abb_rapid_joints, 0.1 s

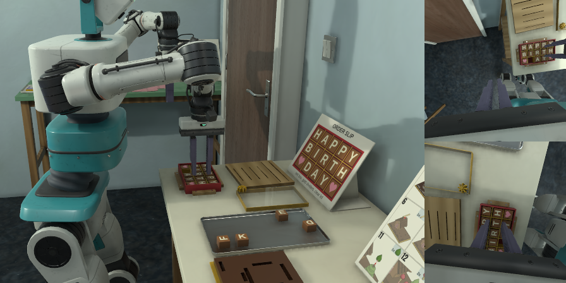R joints 104 9 -112 105 -81 68 -8, 365 9 52, 0 0 -100, -99 -16 0, 33. L joints 146 70 -118 141 -59 93 76, 260 260 218, 0 0 -100, 16 -99 0, 14. Torso joints 379. Base. Camera 335 -1200 562, 5 94 -33, 100 -5 2
T_ROB_R: MoveAbsJ [103.9,9.0,-111.8,104.7,-80.7,67.9,-7.9], vmax, fine, tool0;
T_ROB_R: g_MoveTo 33.3;
T_ROB_L: MoveAbsJ [146.1,70.3,-117.7,140.6,-59.4,93.3,75.9], vmax, fine, tool0;
T_ROB_L: g_MoveTo 13.5;
Set_torso [379.4];
Set_base [0.0,0.0,0.0];

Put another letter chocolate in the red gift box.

T_ROB_R: MoveAbsJ [103.8,13.4,-112.3,103.5,-80.4,68.7,-14.0], vmax, fine, tool0;
T_ROB_L: MoveAbsJ [146.0,70.2,-117.7,140.6,-59.3,93.3,75.9], vmax, fine, tool0;
Set_base [0.1,0.0,0.0];
